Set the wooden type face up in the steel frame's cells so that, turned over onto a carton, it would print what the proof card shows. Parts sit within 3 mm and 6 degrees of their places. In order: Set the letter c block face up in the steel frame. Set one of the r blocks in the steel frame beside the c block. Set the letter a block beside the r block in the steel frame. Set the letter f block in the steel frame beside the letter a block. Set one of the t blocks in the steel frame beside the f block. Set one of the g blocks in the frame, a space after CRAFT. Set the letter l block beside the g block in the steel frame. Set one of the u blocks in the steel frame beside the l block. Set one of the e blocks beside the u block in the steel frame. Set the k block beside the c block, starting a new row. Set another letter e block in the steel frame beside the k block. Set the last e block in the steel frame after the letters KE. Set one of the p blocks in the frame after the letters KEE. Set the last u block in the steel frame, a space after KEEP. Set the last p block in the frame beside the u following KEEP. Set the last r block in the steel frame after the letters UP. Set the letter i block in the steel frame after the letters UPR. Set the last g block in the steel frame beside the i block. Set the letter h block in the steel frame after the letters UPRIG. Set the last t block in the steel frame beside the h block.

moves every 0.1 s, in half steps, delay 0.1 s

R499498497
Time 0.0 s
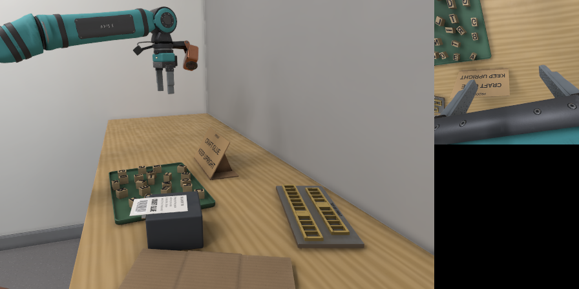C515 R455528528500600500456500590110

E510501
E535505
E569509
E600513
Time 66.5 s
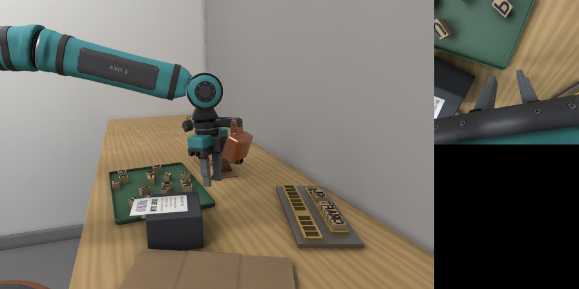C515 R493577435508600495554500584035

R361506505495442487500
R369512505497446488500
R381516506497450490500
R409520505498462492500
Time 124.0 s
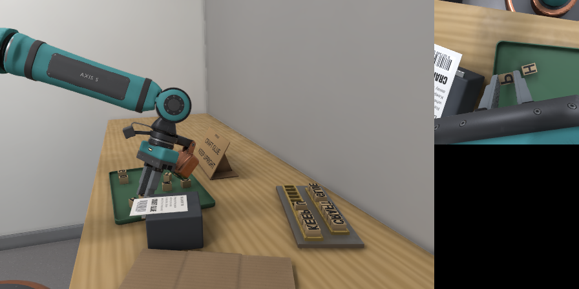C515 R454580425467591474437500578025

R589470528500568500500
R612484532499584502500
R624492531500592500500
R630496526500596500500
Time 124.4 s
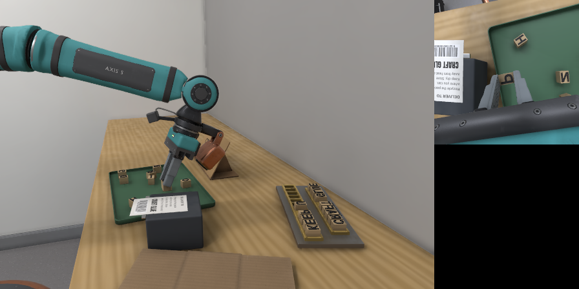C515 R470573429460591488471500596025

R632498520502596500500
R636500513502596500500
R639500505502596500500
R638502497499598498500
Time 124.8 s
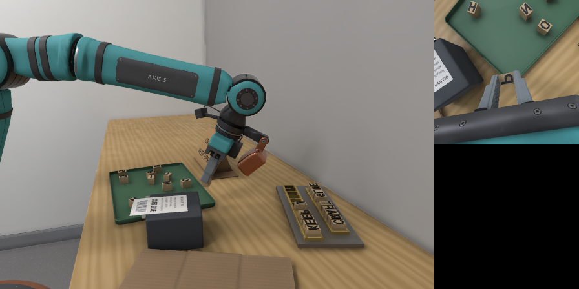C515 R495573433460590514533500595025

R638502487499598498500
R638504480500598497500
R638506471501596499500
R630510466501592498500
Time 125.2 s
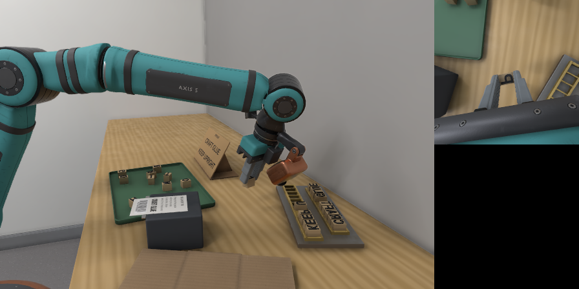C515 R522574431476591534582501557025

R619512464501584498500
R590512473501564498500
R560510482500544498500
R529508492500524498500
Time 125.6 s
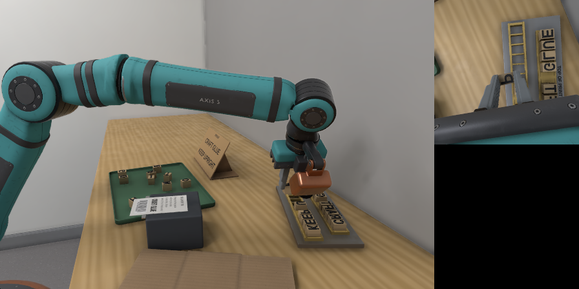C515 R544576425496590542600501507025

hold
R500498500
R498496500
hold
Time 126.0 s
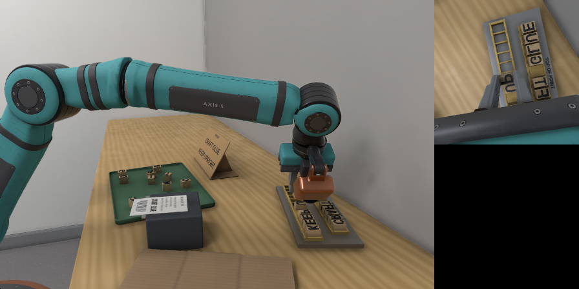C515 R548578424502590543600500496025

R498504502
R498518502
R498530502500498500500
R498532502
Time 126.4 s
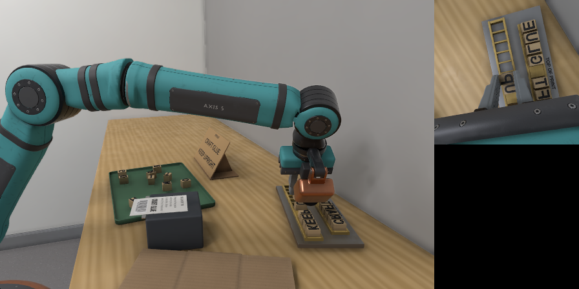C515 R548580424502590543600500496025

R496524502
R496516502
R498508500
hold
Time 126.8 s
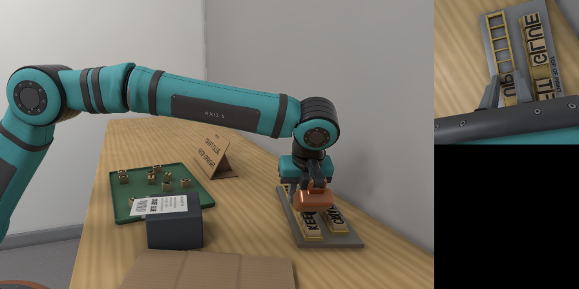C515 R548585424501590543600500497025

R498498500498500500510
hold
hold
R498496500500500498500
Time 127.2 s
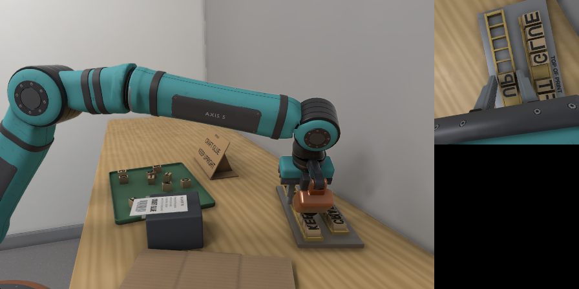C515 R548585424501591542600500497035

R498484500
R496464500
R488452506500498500500
R474456513498496500500
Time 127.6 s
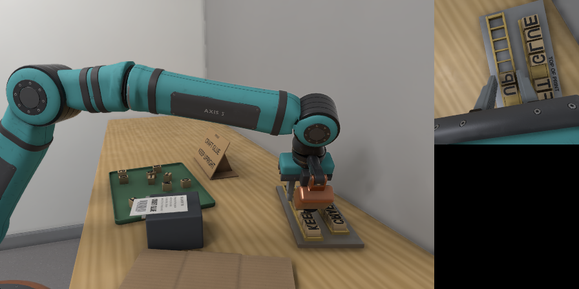C515 R548582424502591542600500497035

R451468527494490500500
R419480544490482500500
R392486560488474500500
R376492568486472498500
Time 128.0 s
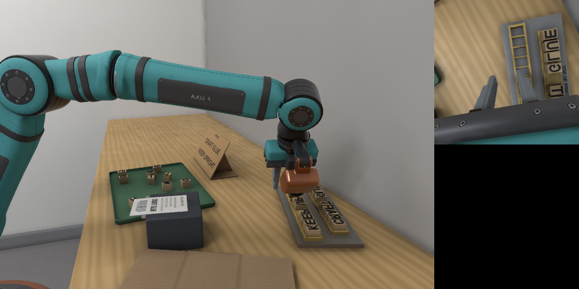C515 R538577430498592538600500505035

R370496572484470497500
R366498572482470498500
R368498572484468497500
R369498573484468496500
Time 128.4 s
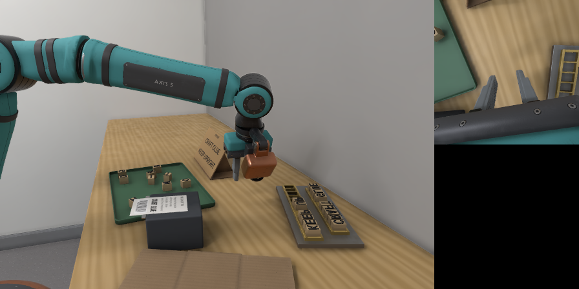C515 R513577444493596528597500525035

R370498571485470496500
R369498574485470495500
R370498573485470494500
R370496573485468493500
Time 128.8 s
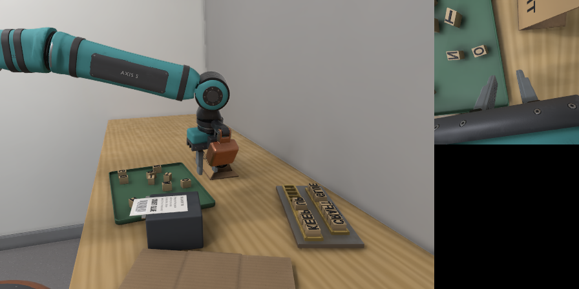C515 R489577457492598516590500544035

R370500572486470493500
R372504573489470491500
R375510571489470491500
R382516567489472492500
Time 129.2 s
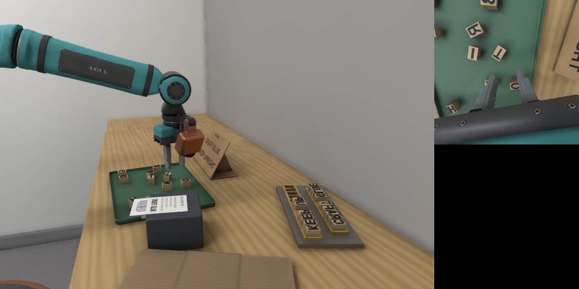C515 R465578471496600506579500561035

R402522555491476492500
R430526540494484495500
R459520522497490497500
R482510510
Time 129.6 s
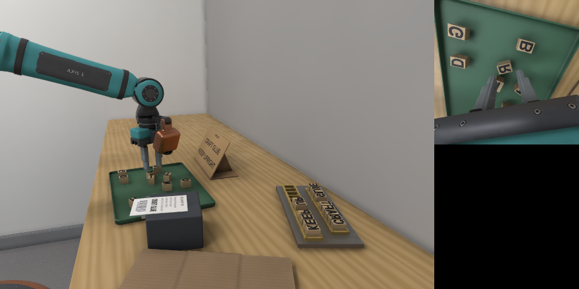C515 R448582481500600500570500572035

hold
hold
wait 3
R499500499
R500500497
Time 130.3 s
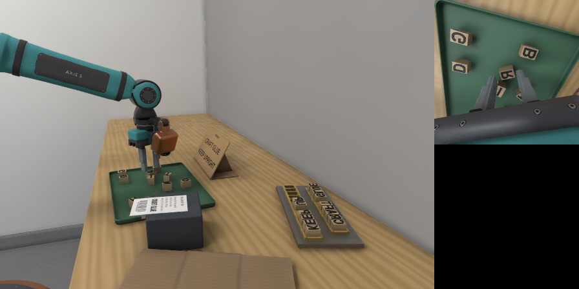C515 R447583481500600500569500572035

hold
hold
hold
R499510501
R499522501500498500500
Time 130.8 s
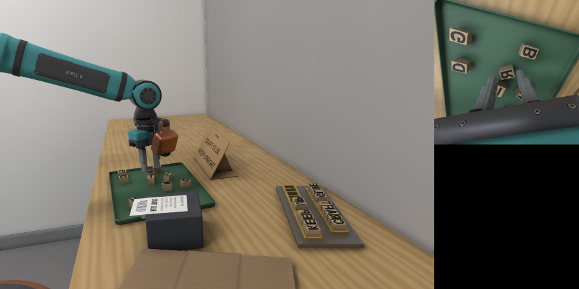C515 R447584481500600500569500572035

R499526501
R499518501
R497508500
R497502500501500499465
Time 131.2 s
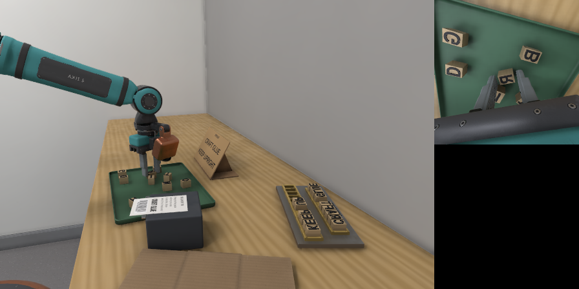C515 R447588482500600500568500573035

hold
R499498499
hold
R499494499
R499470499
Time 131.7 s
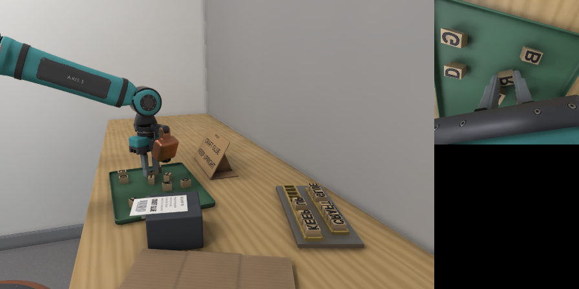C515 R447588482500600500568500573025

R501446499500498500500
R512436492500490500500
R530444483500480500500
R563460468500460500500
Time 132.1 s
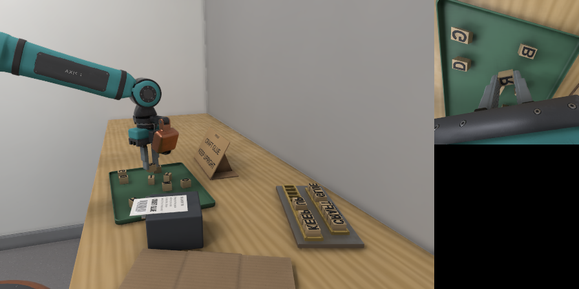C515 R447581481500600500567500574025

R591474453498442501500
R613486441500428500500
R622494436500422500500
R626498433499418498500
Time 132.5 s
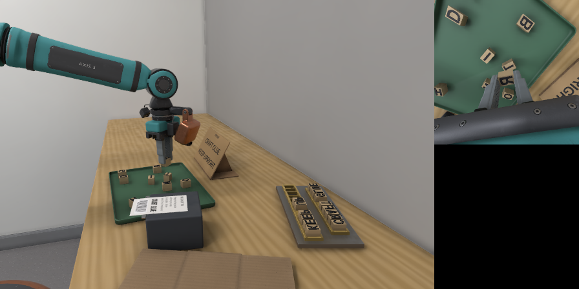C515 R463575473499600500538500592025

R626498431499416498500
R628498431500416498500
R629498432500416498500
R628500433498416498500
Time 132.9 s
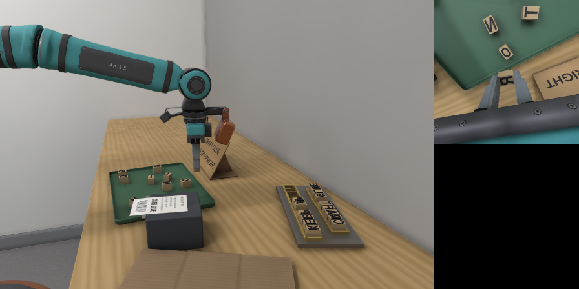C515 R487575461499600501485499599025

R626498433499416498500
R627498435499416497500
R627498434500416500500
R627500434500416500500
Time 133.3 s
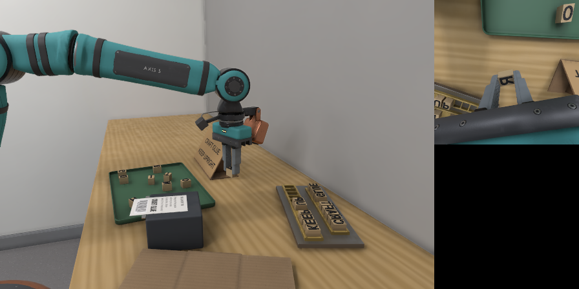C515 R512575448500600500435500576025

R624504435499418499500
R618506438499422498500
R607510445499428498500
R583512457499444498500
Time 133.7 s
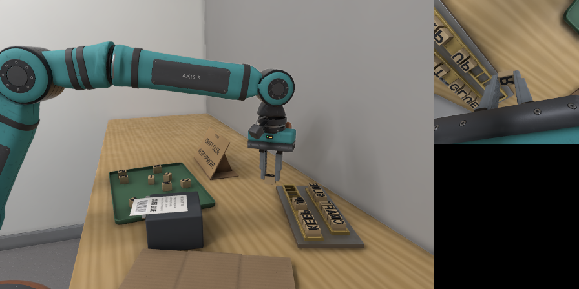C515 R536576436500600500405500532025

R553512472500462498500
R525506487
R508500495500492500500
R500498500
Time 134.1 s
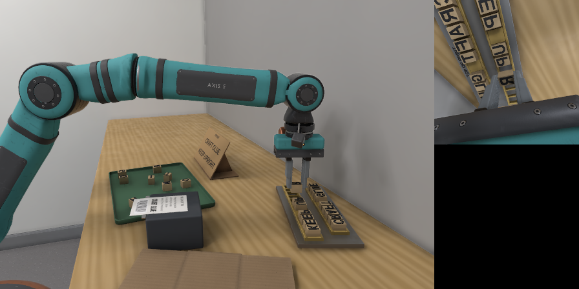C515 R548579429500600500400500504025

hold
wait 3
R496496504
hold
hold
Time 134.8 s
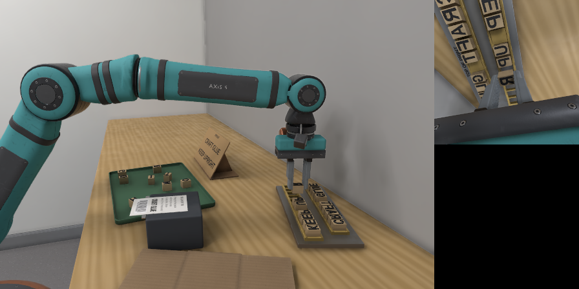C515 R549579429500600500400500503025

hold
R498512498498502500500
R496526498
R496534500
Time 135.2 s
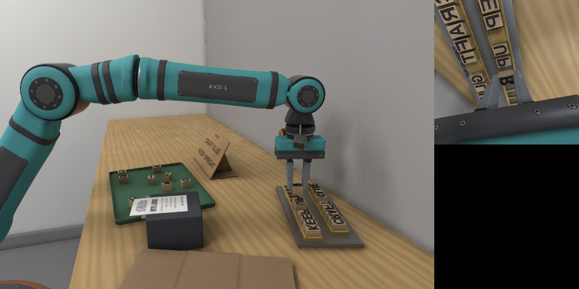C515 R549580429500600500400500504025

R496528500
R498518500
R498510500
R498504500
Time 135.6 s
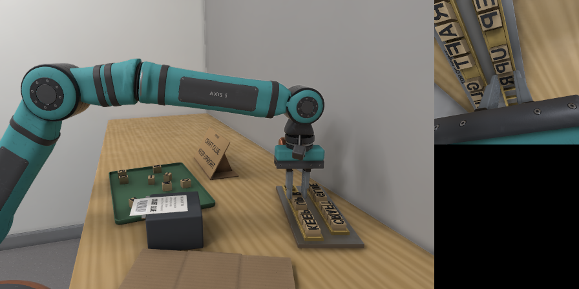C515 R549586429500600500400500504025

R498500500500500500510
hold
hold
R496496502
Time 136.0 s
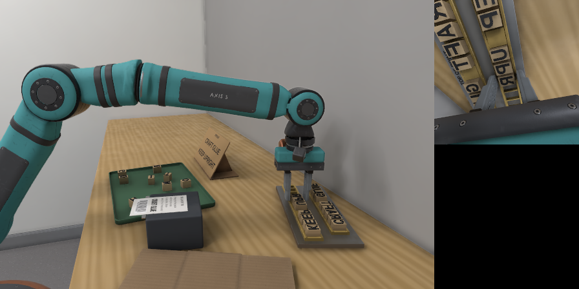C515 R549586429499600500400500504035

R496492502
R496474502
R496456502
R484452507500506498500
R467460513500512498500
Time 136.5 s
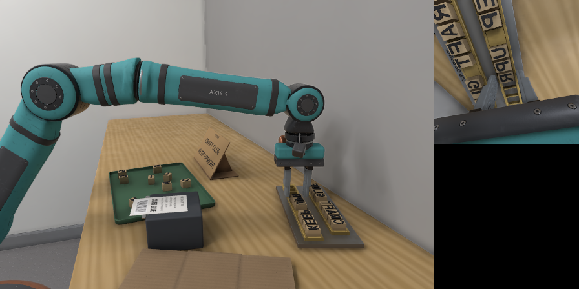C515 R548583429499600500400499504035

R435472525500524500500
R409480537500536500500
R387488548500544500500
R376492554500548500500
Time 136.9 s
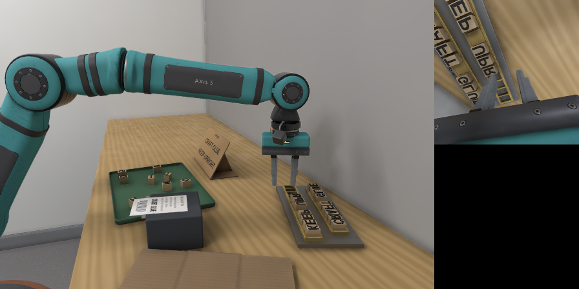C515 R538578433500600500402500518035

R372496555500550500500
R371498554500552500500
R371498554502550499500
R372496554503550501500
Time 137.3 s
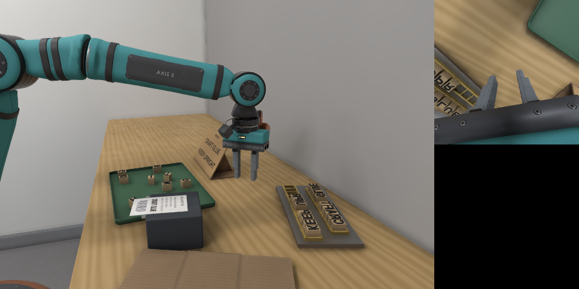C515 R515577443500600499413501549035

R373496555501550502500
R372496554500552500500
R371498553500550500500
R370496553500550500500
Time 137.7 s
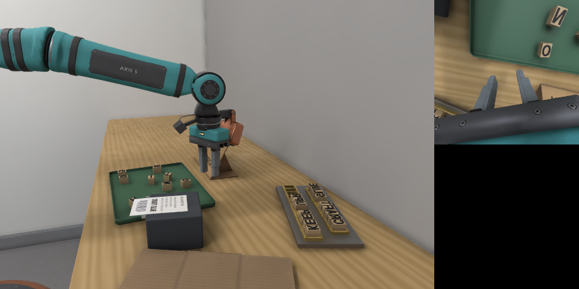C515 R491577453500600500434500575035

R372502554502550501500
R373506555502550501500
R380514550502548501500
R390518545500544500500
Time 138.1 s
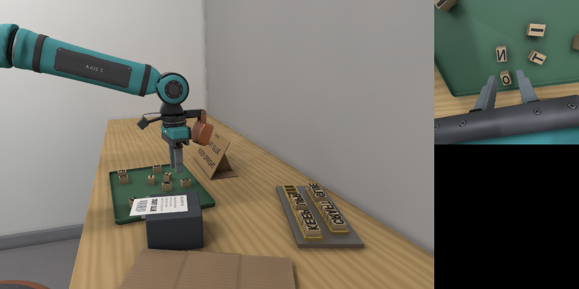C515 R467578464500600500462500592035

R416524534500534500500
R443524523502522500500
R471516511502512500500
hold
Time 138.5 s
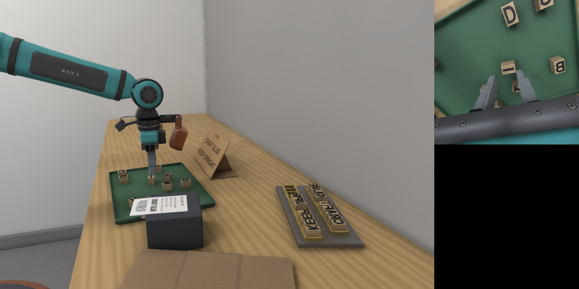C515 R450582471501600500484500599035

hold
hold
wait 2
R500498498
hold
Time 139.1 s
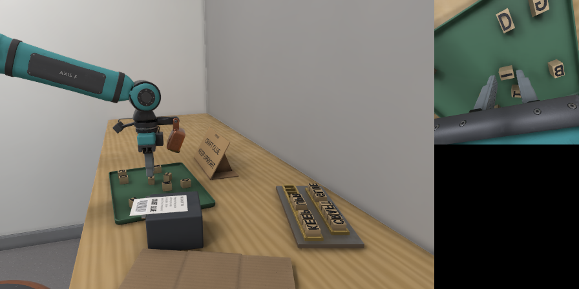C515 R449583471500600500487500599035

hold
hold
R498512500
R498522500
R498526502
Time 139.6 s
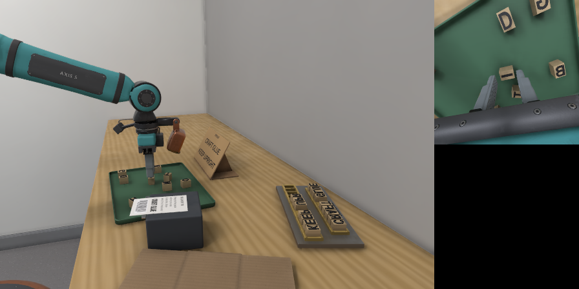C515 R449585471500600500487500599035

R498520500
R498512500
R498504500500500500465
R498498500
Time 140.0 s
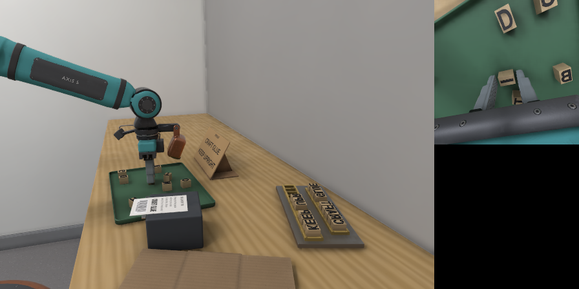C515 R449588471500600500487500599035

hold
hold
R498494500
R498470500
R500446498500498500500
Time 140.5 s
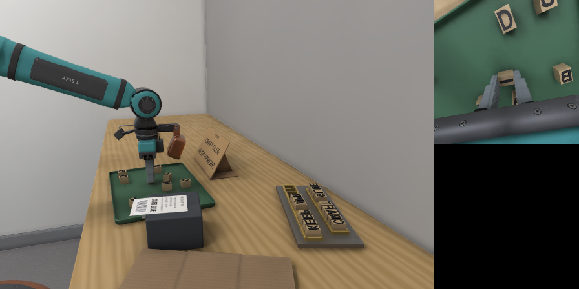C515 R449588471500600500486500599025

R515436494500494500500
R534444487500486500500
R571460474500472500500
R600474461500460500500
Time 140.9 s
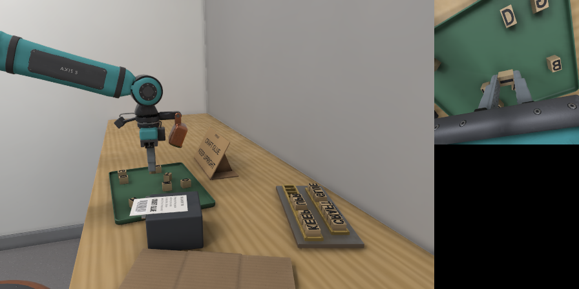C515 R451578470500600500482500598025

R626486451500450500500
R636494448498444499500
R640498447498442499500
R643498446498442499500
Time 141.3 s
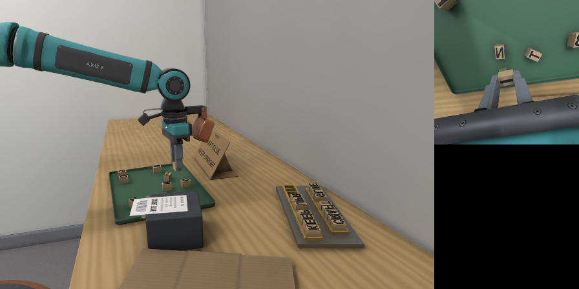C515 R473575462499600500454499589025

R643498446501442498500
R642498447500442497500
R641498447500442497500
R642498448499442498500
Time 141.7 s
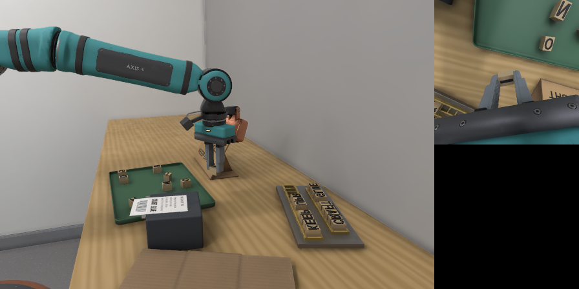C515 R497575453499600501427499568025

R642500448500442500500
R641504448499444498500
R633508450499446498500
R620510456499450498500
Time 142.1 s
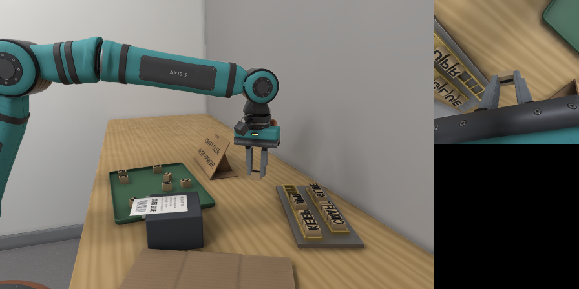C515 R528575442499600501405499532025

R591512466500462498500
R559512479498474498500
R527506489
hold
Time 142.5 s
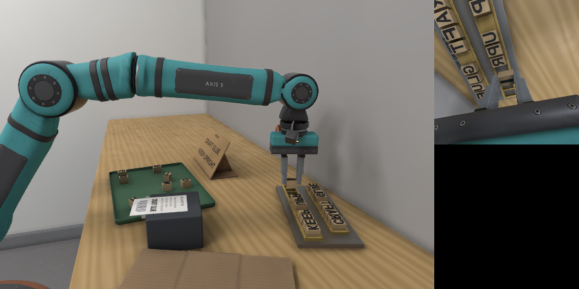C515 R547578435500600500400500506025

R500496500500500500500
R498496502
hold
R498506502
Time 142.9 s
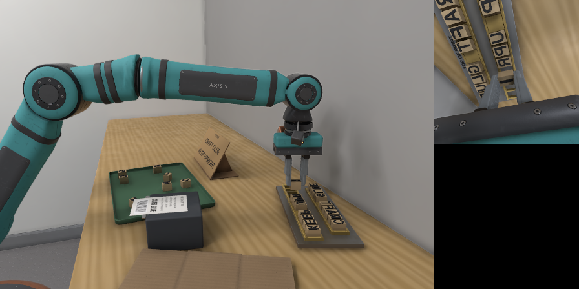C515 R549579434500600500400500504025

R496520500
R496530500502500500500
R498530500
R498522502
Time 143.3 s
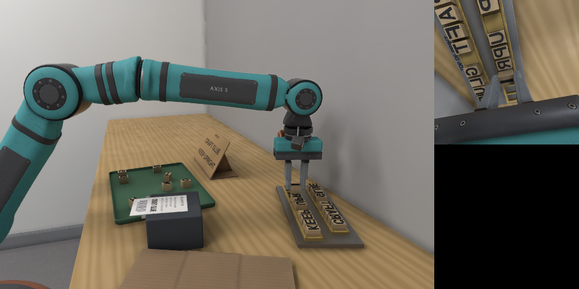C515 R549582434500600500400500504025

R498516502
hold
R498504500
R496498500500500500510
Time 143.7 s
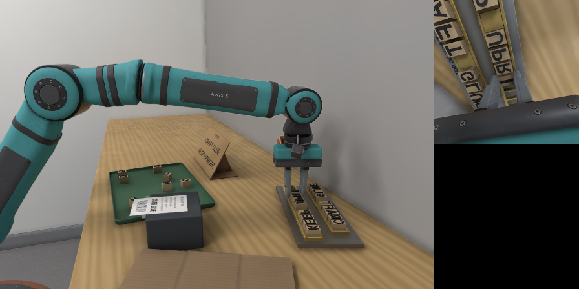C515 R549586435500600501400500504025

hold
hold
hold
R498484500
R498464500
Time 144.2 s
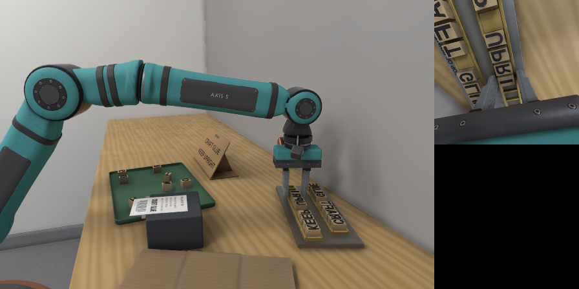C515 R549587434500600501400499504035

R490452504500506498500
R474454511500514498500
R445464523500532500500
R412476535500554500500
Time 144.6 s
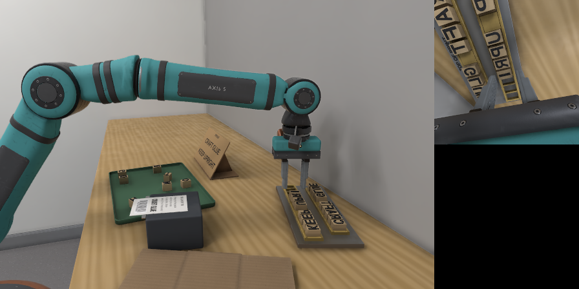C515 R547580435500600501400500508035

R383484546500574500500
R364490553500584500500
R357496556500590500500
R356498557500592500500
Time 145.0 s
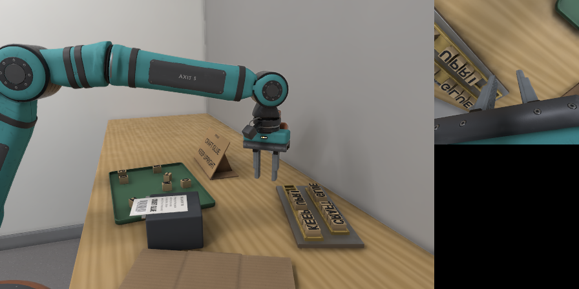C515 R528577443500600501412500548035

R355498558500592500500
R356496558501592501500
R355496560502592501500
R355496557500592500500
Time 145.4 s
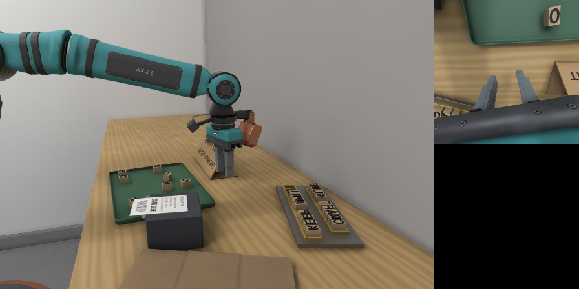C515 R501577454501600500455500589035

R356496557500592500500
R355496558500592502500
R356498557502592502500
R355498558502592502500
